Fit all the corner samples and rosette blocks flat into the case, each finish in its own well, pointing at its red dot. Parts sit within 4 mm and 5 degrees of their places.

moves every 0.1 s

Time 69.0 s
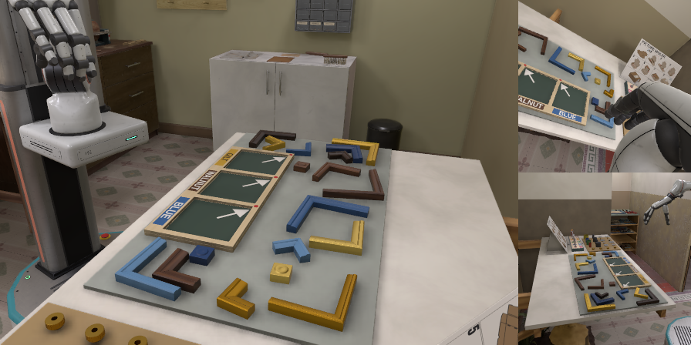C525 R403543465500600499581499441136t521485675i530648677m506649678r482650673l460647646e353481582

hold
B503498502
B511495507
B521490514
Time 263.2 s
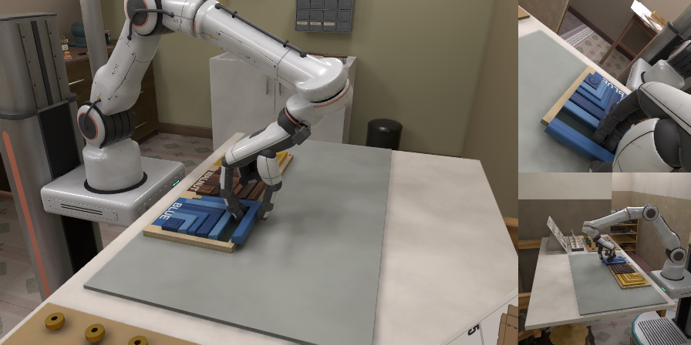C525 R498612437503600499405503530025t520543677i534589678m509590678r486560581l469558574e446519487

R499499500500500501500i500501500r500498505l501497507
R500497500501500504500r500496506l501499504
R501495500503500508500r500496505l500499503
R501494500504500511500r500498505l500500502
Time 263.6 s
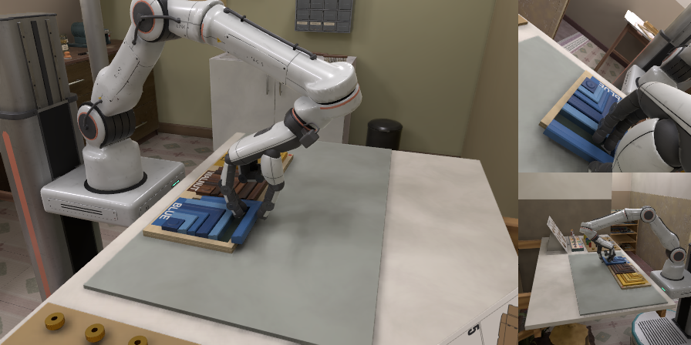C525 R498611437496600501405496530027t521542677i534590678m509590678r486556588l469557579e449522485

R501495500503500511500l500500502
R497498501502500507500r500500503l501500502
R492500503501501503500r500501502l501500502
R488499504r500501502l500500502
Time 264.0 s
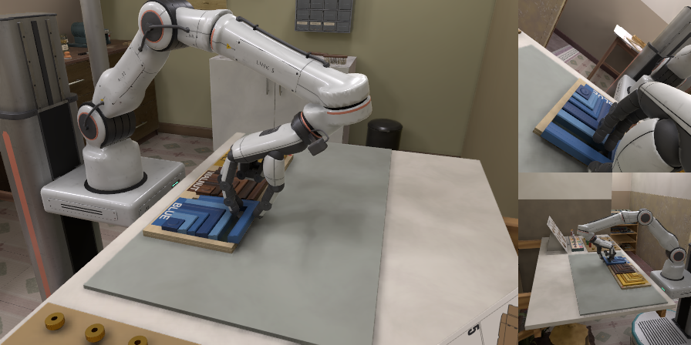C525 R496610438485599505406485530027t521542677i534590678m509590678r486556592l470556582e454526483

R488499505r500501502l500500503
R488499506
R490499505l501499501
R493499504l501499501
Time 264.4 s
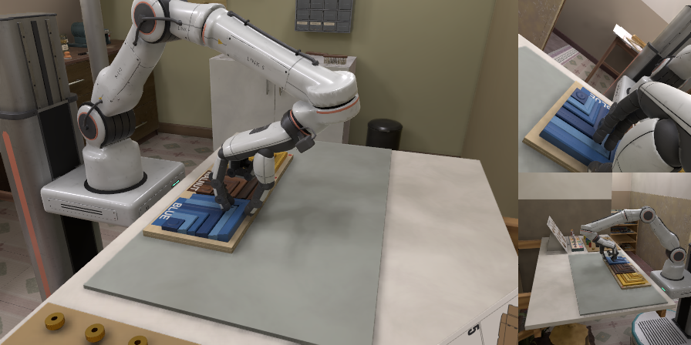C525 R492610440486599504406485530027t521542677i534590678m509590678r486557594l469556584e450523485

R495500503
R498499501
R501499500
hold
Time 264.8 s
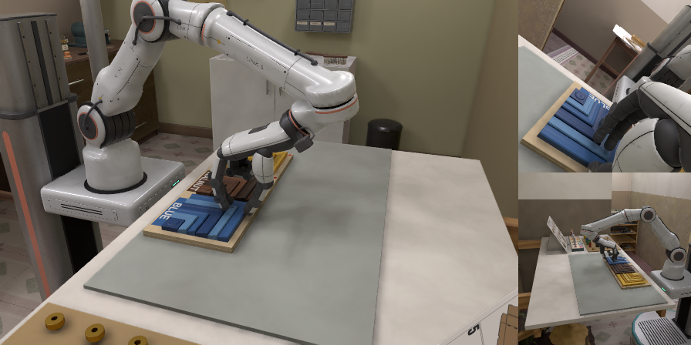C525 R491610440485599505406485530027t521542677i534590678m509590678r486557594l470555585e450522485

hold
hold
R499495501
R500490500
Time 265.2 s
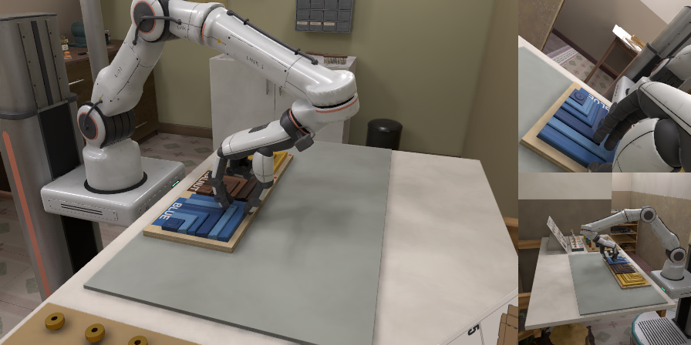C525 R491608440485599505406485530027t521542677i534590678m509590678r486557594l470555585e450522485

R500483500
R499478500t500498500i500503500m500503500
R499474501t500492500i500509500m500509500
R498480501t500487500i500514500m500514500
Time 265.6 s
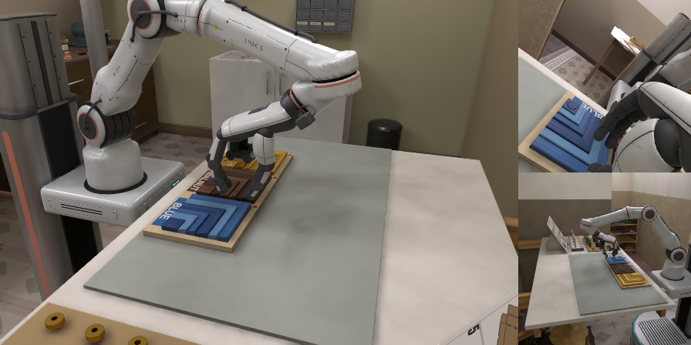C525 R491600440486599505406485530033t521540677i534594678m509594678r486557594l470555585e448521486

R498491501t501483500i500516500m500516500
Rt501482500i500517500m500517500
R499500500t500482500i500517500m500517500
Rt500482500i500517500m500517500
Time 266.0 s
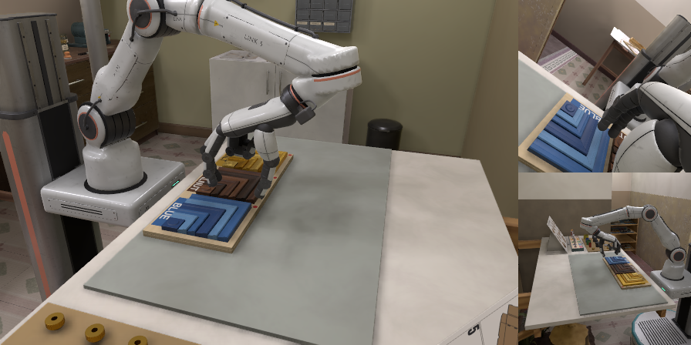C525 R491598440486599505406485530082t521515677i534618678m509618678r486557594l470555585e448520486

Rt500483500i500517500m500517500
Rt500483500i500517500m500517500
Rt500486500i500517500m500517500
Rt500483498i500515499m500517500
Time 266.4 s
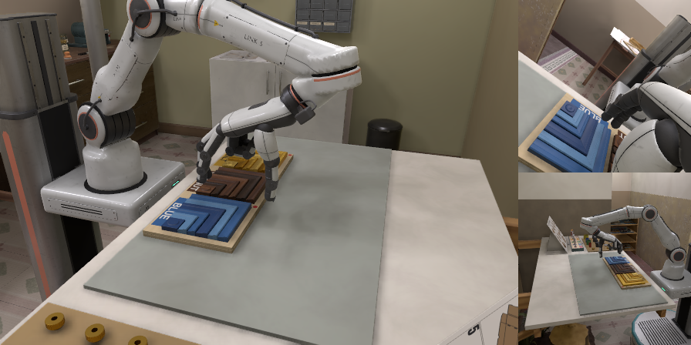C525 R491598440485599505406485530126t521494677i534642678m509641678r486557594l470555585e448520486

hold
Ri500505499
hold
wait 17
R499497500
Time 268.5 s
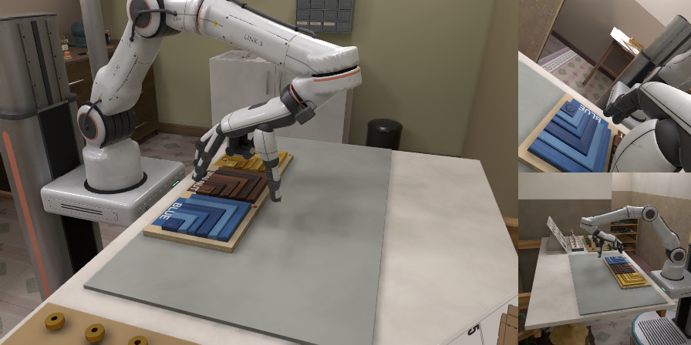C525 R491598440485599505406485530136t521484675i534649677m509649678r486557594l470555585e448520486

R499492500e500492501
R499485501e500484500
R500479501e500479501
R500473500e499477501
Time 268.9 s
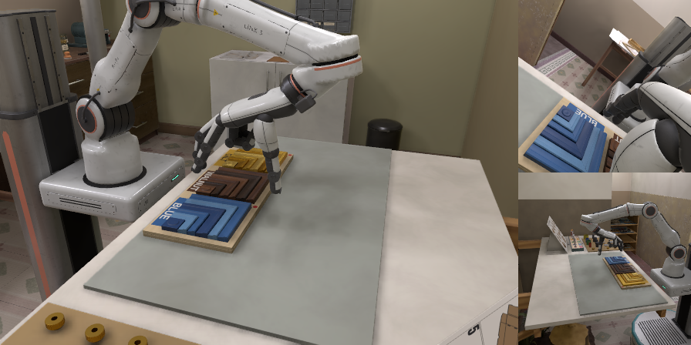C525 R491592440485599505406485530136t521484675i534649677m509649678r486557594l470555585e447514487

R499471500e497476502
R499474500500500500500e498477501
R500477500e500479500
R500478500e501479500
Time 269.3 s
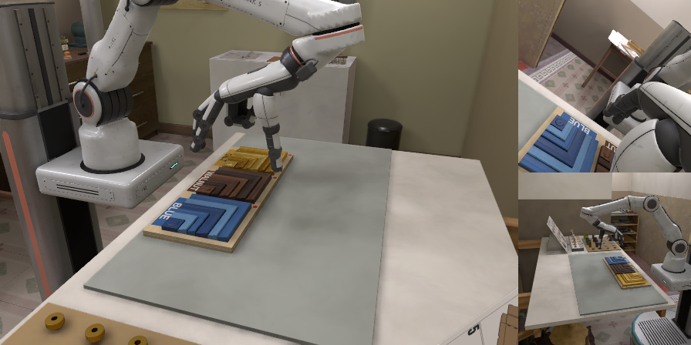C525 R491580440486599504406486530136t521484675i534649677m509649678r486557594l470555585e447504487

R499478500e500479500
R499478500e500479500
R499481501e502480499
R499488501e502486499
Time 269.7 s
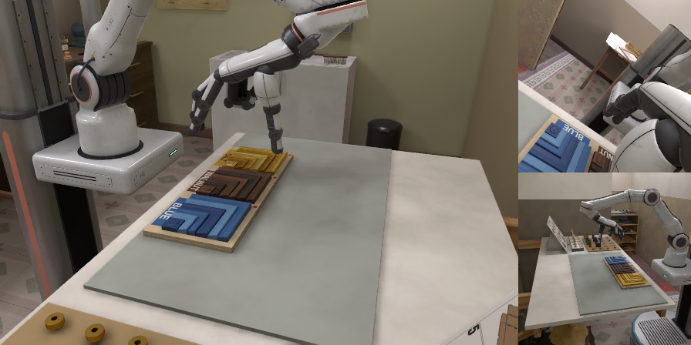C525 R491571440486599504406485530136t521484675i534649677m509649678r486557594l470555585e447494487

hold
hold
hold
hold
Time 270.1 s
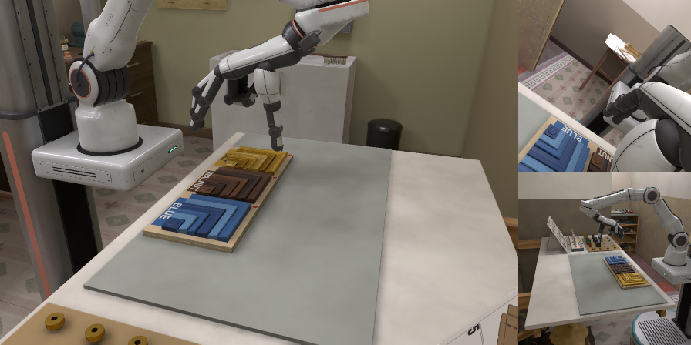C525 R491570440486599504406485530136t521484675i534649677m509649678r486557594l470555585e447493487

hold
hold
hold
hold
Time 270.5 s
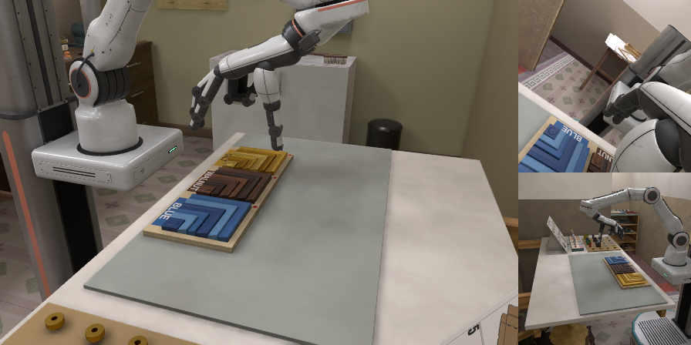C525 R491570440486599504406485530136t521484675i534649677m509649678r486557594l470555585e447493487

hold
hold
hold
hold
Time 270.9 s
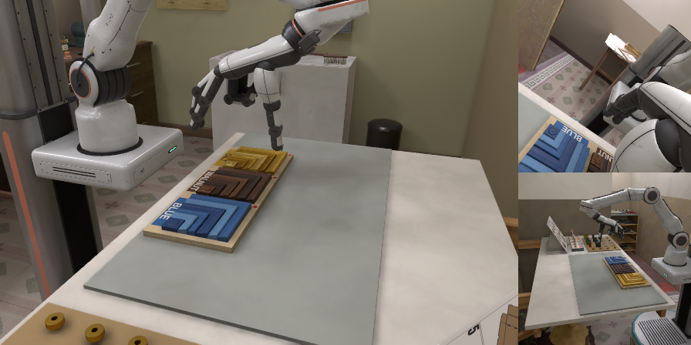C525 R491570440486599504406485530136t521484675i534649677m509649678r486557594l470555585e447493487

done
